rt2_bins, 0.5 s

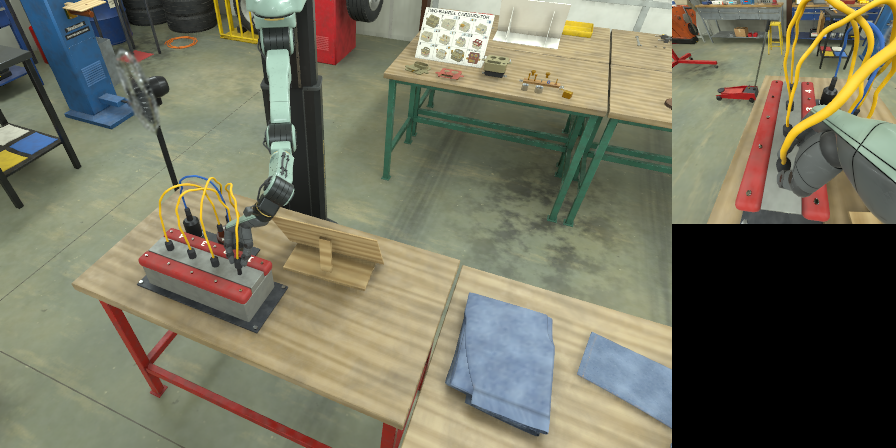R 841 -20 186, 54 -10 -83, -50 -84 -22, 7, tips 9 36 147, 23 71 149, 8 54 76, -14 52 67. Base. Camera 1749 381 1186, -73 -8 -67, -9 100 -2

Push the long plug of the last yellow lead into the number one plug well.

0 128 128 128 128 128 128 255 131 139 122 129 118 122 128 128 128 128 128 128 128 128 128
